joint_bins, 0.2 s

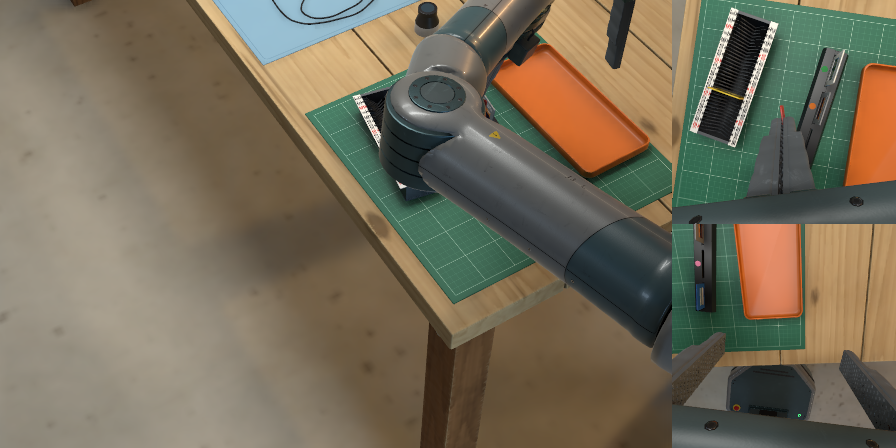R joints 89 10 -78 79 -93 102 -112, 657 10 232, 0 0 -100, 0 -100 0, 128. L joints 90 31 -98 81 -104 79 -99, 759 227 123, 23 13 -96, 47 -88 0, 1. Torso joints 762. Camera -259 767 1275, 59 -19 -79, -33 -94 -3

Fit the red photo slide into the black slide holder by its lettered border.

128 128 128 128 128 128 128 255 128 130 128 140 128 121 99 0 128
